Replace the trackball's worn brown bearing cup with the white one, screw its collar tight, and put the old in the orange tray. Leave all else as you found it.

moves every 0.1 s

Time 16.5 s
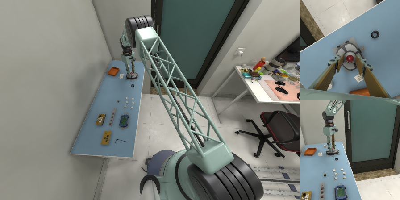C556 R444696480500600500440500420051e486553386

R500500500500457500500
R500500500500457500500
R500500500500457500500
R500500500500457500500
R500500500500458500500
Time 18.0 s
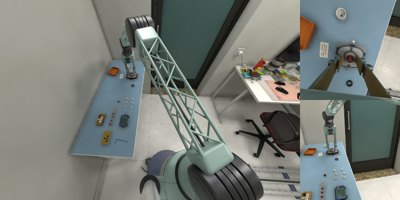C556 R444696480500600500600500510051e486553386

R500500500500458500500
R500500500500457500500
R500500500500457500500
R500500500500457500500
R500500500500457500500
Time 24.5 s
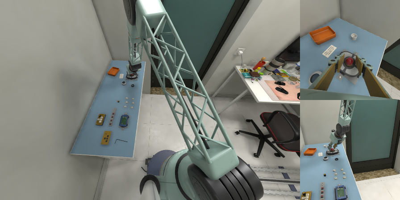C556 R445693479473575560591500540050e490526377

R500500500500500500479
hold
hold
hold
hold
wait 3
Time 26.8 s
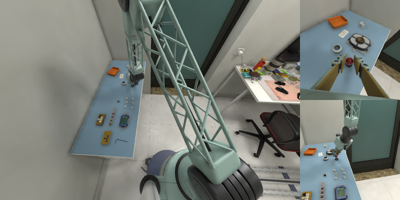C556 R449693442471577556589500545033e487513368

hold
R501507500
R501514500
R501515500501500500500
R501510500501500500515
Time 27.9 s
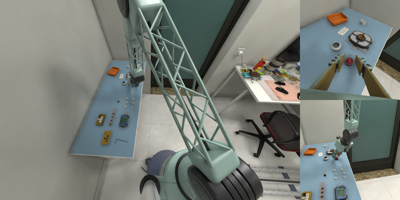C556 R450698441472577557589500545048e486518370

R499482502500500500507
R498477512
R497480524499501500500
R495487537499502500500
R494492543
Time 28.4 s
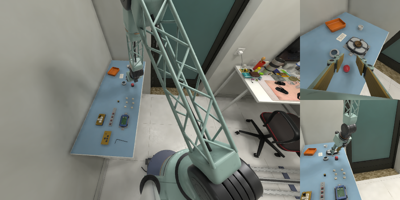C556 R449689450472578557590500544055e489512368

R493499547500502500500
R494500548
R493500546501502500500
R494502542
R496506531
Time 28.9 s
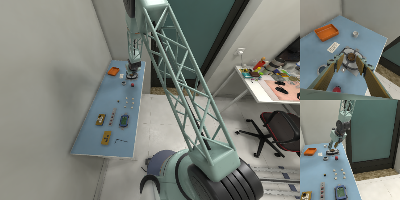C556 R445689473474579556591500541055e491519374

R498507520
R499506509
hold
hold
hold
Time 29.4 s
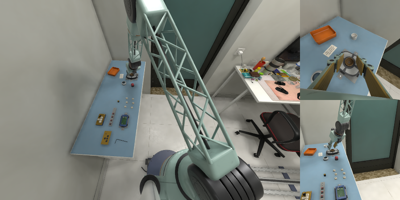C556 R445691479474578557591500541055e491523376

R500505501
R500509501
R500511501
R500508500
R500504500
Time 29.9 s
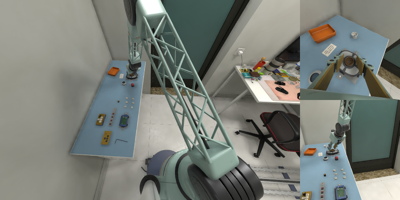C556 R445695479474578557591500541055e490526377

R500502500
hold
R500500500500501500473
R500500500
hold
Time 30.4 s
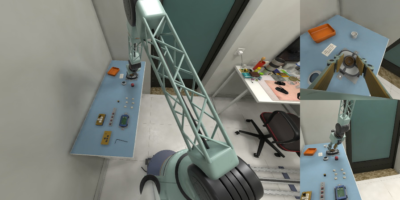C556 R445695479475578558591500540052e490527377

hold
hold
hold
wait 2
R500498500
R500497500
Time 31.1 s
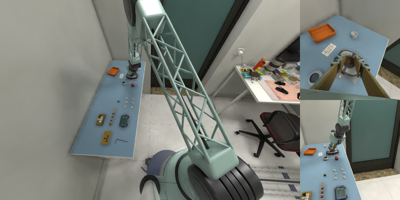C556 R445695479475578558592500540038e490526377

R500496500
R500496500
R500496500
R500496500
R500496500
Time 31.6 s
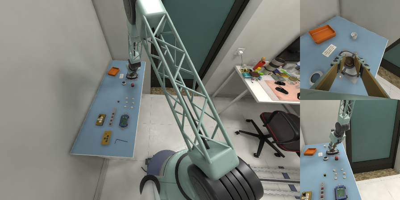C556 R445693479475578558592500540038e490525377

R500496499
R500495499
R500496500
R500497500
hold
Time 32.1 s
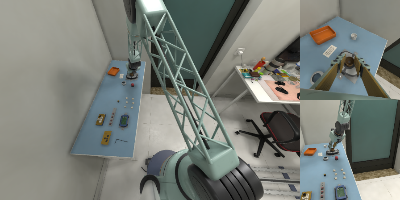C556 R445691479475578558592500540038e490524376

hold
hold
R500492500
R498485501500499500500
R484480505500498500500
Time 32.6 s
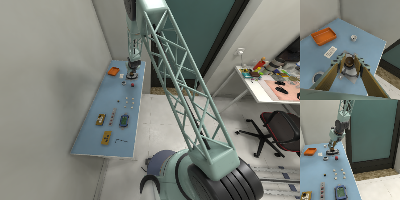C556 R444687479474577558591500541038e491521375

R467484510499497500500
R452491514499496499500
R445496515501496500500
R443499516502496501500
R443500515502496501500
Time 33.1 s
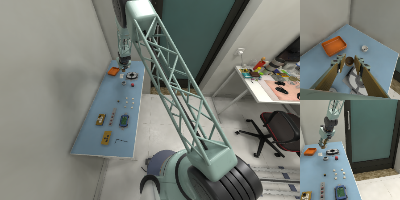C556 R419684487471579555588500547038e481526373

R443500515502495501500
R442501516502495501500
R442503515502496501500
R445505514502497501500
R456510510502497501500
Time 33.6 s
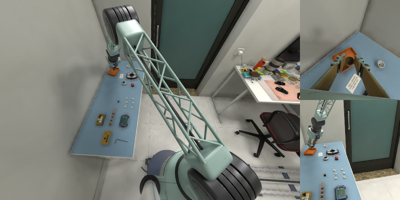C556 R394684494468579552585500553038e469542373

R474515507
R488512502
hold
hold
hold
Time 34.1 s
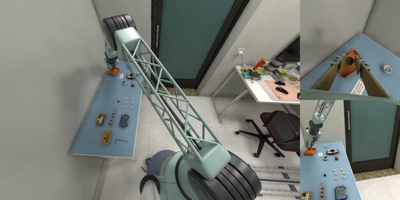C556 R387688496466578553584500554038e465549374

hold
hold
R500512501
R500523502
R500525503
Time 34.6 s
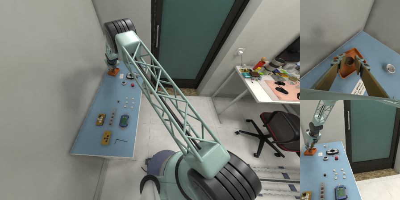C556 R387695496467578552584500554038e465553374

R500515502501500501513
R500506500
hold
hold
hold
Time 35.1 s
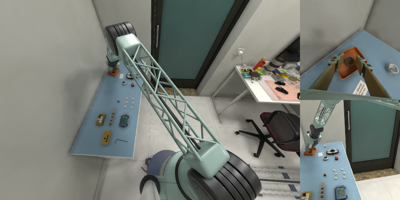C556 R387697497466578553584500554051e464556376

hold
R500490500
R503481501500500500507
R515476509500502500500
R530483518500503500500
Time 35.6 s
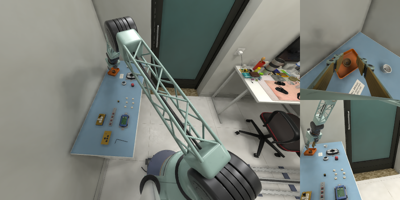C556 R391690499467577554585500553058e466551375

R543490526500504500500
R550495528500505501500
R551500529500506501500
R551502530501506500500
R551503530501506500500
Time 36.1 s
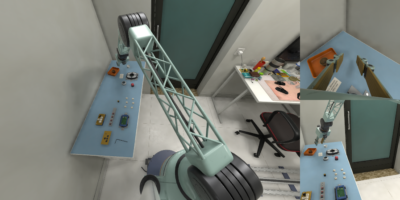C556 R415689513471577557589500545058e479549382

R549506529501506500500
R538512522
R522515513501503500500
R511510506
R505505502
